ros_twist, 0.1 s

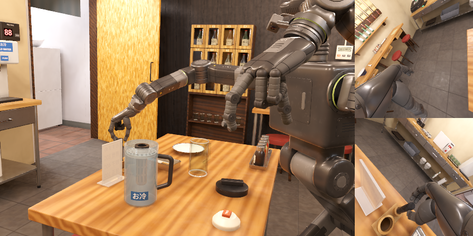R 593 -434 140, 0 0 -100, 92 -40 0, 26, tips 15 26 125, 24 68 126, 6 67 125, -10 41 66, -21 39 59. L 461 379 388, 0 0 -100, -99 -11 0, 96, tips 15 12 123, 23 -106 124, 6 -106 125, -10 -40 66, -21 -39 60. Base. Camera 740 802 483, -30 -93 -20, -95 30 4

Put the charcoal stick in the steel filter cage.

right_twist: {linear: {x: 0.000, y: 0.000, z: 0.000}, angular: {x: -0.01, y: 0.01, z: 0.05}}
right_gripper: {position: 0.017}
right_thumb: {thumb_x: 0.003, thumb_y: 0.024, thumb_z: 0.000}
right_index: {index_x: 0.000, index_y: -0.034, index_z: 0.006}
right_middle: {middle_x: 0.000, middle_y: -0.025, middle_z: 0.000}
right_ring: {ring_x: 0.000, ring_y: 0.000, ring_z: 0.000}
right_little: {little_x: 0.000, little_y: 0.000, little_z: 0.000}
left_twist: {linear: {x: 0.000, y: 0.000, z: 0.000}, angular: {x: 0.00, y: 0.00, z: 0.00}}
left_gripper: {position: 0.096}
left_thumb: {thumb_x: 0.000, thumb_y: 0.000, thumb_z: 0.000}
left_index: {index_x: 0.000, index_y: 0.000, index_z: 0.000}
left_middle: {middle_x: 0.000, middle_y: 0.000, middle_z: 0.000}
left_ring: {ring_x: 0.000, ring_y: 0.000, ring_z: 0.000}
left_little: {little_x: 0.000, little_y: 0.000, little_z: 0.000}
cmd_vel: {linear: {x: 0.000, y: 0.000}, angular: {z: 0.00}}
